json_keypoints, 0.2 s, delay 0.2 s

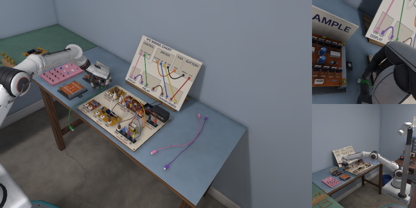R 830 227 830, -3 -6 -100, 87 -49 1, 0, tips 21 52 154, 26 81 156, 9 64 89, -14 61 79, -31 59 72. Base. Camera 136 -671 1719, 62 42 -66, 63 -77 11
{"arm": {"points": [833.4, 234.5, 949.4, 821.5, 231.8, 829.6, 838.9, 221.9, 829.7], "thumb": [20.6, 52.2, 154.2], "index": [25.8, 80.9, 156.4], "middle": [9.3, 64.0, 88.6], "ring": [-14.1, 61.5, 79.4], "little": [-31.3, 59.5, 71.8]}, "base": [0.0, 0.0, 0.000]}

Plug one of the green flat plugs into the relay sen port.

{"arm": {"points": [869.2, 202.9, 969.3, 872.9, 216.5, 849.7, 889.3, 205.1, 850.6], "thumb": [22.6, 57.7, 152.0], "index": [26.8, 74.9, 153.4], "middle": [9.3, 64.1, 88.6], "ring": [-14.3, 61.7, 79.2], "little": [-30.6, 59.2, 72.3]}}
